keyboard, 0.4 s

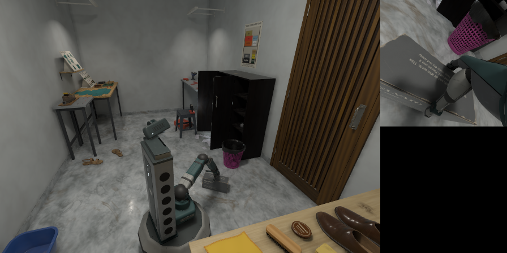R 295 1329 1547, 4 100 -5, 48 3 88, 96, tips 15 -19 120, 21 110 122, 5 109 124. Base. Camera 1460, 0 41 91, 100 0 0

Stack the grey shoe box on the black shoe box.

> x4 thumb 1 35 5 index -1 -21 2 middle 0 -9 -1
